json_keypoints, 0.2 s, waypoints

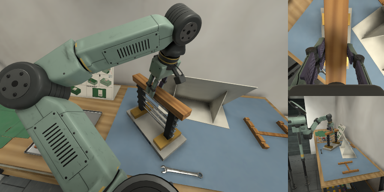R 608 -34 283, 22 17 -96, 60 -80 0, 43. Base. Camera 240 3 563, 75 3 -66, 3 -100 0
{"arm": {"points": [581.1, -54.2, 398.3, 588.8, -8.2, 283.2, 627.1, -58.9, 283.1]}, "base": [0.0, 0.0, 0.000]}

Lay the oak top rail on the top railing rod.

{"arm": {"points": [582.1, -53.1, 396.7, 591.8, -12.0, 281.2, 624.2, -55.1, 281.1]}, "base": [0.1, 0.0, 0.000]}
